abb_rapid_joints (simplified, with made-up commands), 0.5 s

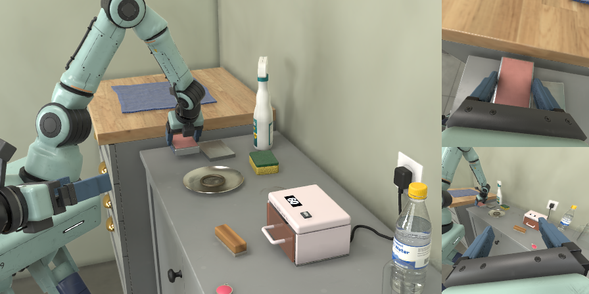R joints 14 17 1 99 60 87 36, 362 -109 267, 0 99 -13, 96 4 29, 94. L joints 13 7 -49 127 117 -39 137, -8 552 45, -49 36 -79, 59 81 0, 74. Torso joints 283. Camera 1049 -619 670, -57 73 -39, 80 60 -4
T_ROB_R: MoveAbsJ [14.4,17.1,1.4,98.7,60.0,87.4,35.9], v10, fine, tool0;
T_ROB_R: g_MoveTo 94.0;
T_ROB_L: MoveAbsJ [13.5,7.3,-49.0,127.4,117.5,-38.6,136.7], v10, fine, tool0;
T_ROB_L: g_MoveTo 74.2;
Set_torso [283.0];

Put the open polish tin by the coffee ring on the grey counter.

T_ROB_L: MoveAbsJ [9.0,0.7,-45.9,125.8,119.6,-49.4,134.9], v100, fine, tool0;
T_ROB_L: g_MoveTo 64.3;
